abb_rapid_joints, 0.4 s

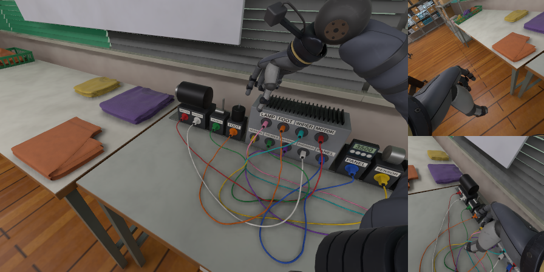R joints 114 88 -74 120 -91 90 -119, 430 -381 1091, 11 30 -95, 91 -40 -2, 51, tips 15 1 124, 15 92 125, 6 43 75, -10 41 66, -21 39 60. L joints 112 87 -73 120 -92 91 -123, 429 381 1091, 9 -24 -97, -94 -34 -1, 51, tips 15 -2 124, 15 -92 125, 6 -43 74, -10 -40 66, -21 -39 59. Torso joints 581. Base. Head -31 38. Camera 124 -45 1306, 68 -41 -62, -51 -86 0
T_ROB_R: MoveAbsJ [113.6,88.2,-74.5,119.8,-91.0,89.9,-118.5], vmax, fine, tool0;
T_ROB_R: g_MoveTo 51.2;
T_ROB_R: Set_thumb [15.3,1.4,124.2];
T_ROB_R: Set_index [15.0,91.7,125.2];
T_ROB_R: Set_middle [6.0,43.5,74.5];
T_ROB_R: Set_ring [-9.6,40.6,65.8];
T_ROB_R: Set_little [-21.2,39.0,59.8];
T_ROB_L: MoveAbsJ [112.3,87.4,-72.7,119.8,-91.5,90.7,-123.1], vmax, fine, tool0;
T_ROB_L: g_MoveTo 50.8;
T_ROB_L: Set_thumb [15.2,-1.6,124.2];
T_ROB_L: Set_index [14.9,-91.5,125.1];
T_ROB_L: Set_middle [5.6,-43.2,74.4];
T_ROB_L: Set_ring [-9.7,-39.9,66.3];
T_ROB_L: Set_little [-21.1,-38.9,59.5];
Set_torso [581.3];
Set_base [0.0,0.0,0.0];
Set_head [-31.0,38.0];

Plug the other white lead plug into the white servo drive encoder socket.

T_ROB_R: MoveAbsJ [114.0,87.2,-73.7,119.1,-90.9,91.3,-123.0], vmax, fine, tool0;
T_ROB_R: g_MoveTo 51.0;
T_ROB_R: Set_thumb [15.3,1.5,124.2];
T_ROB_R: Set_index [15.1,92.7,125.0];
T_ROB_R: Set_middle [6.0,43.4,74.5];
T_ROB_R: Set_ring [-9.6,40.3,66.1];
T_ROB_R: Set_little [-21.0,39.1,59.9];
T_ROB_L: Set_thumb [15.8,-1.5,124.3];
T_ROB_L: Set_index [15.2,-91.4,125.0];
T_ROB_L: Set_middle [5.6,-43.2,74.5];
T_ROB_L: Set_little [-20.8,-38.8,59.5];
Set_base [0.1,0.0,0.0];
